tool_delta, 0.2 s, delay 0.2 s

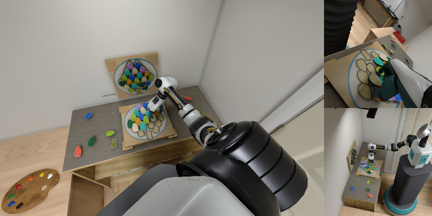R -37 675 471, 1 100 3, -84 3 -55, 25, tips 15 19 124, 15 75 125, 7 43 71, -10 40 62, -22 39 57. Base. Head -40 52. Camera 746, 0 79 61, 100 0 0

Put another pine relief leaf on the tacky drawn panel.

R531381497499489492501t500500500i500500500m500500502r500499503l501500502 B500500500 E500500
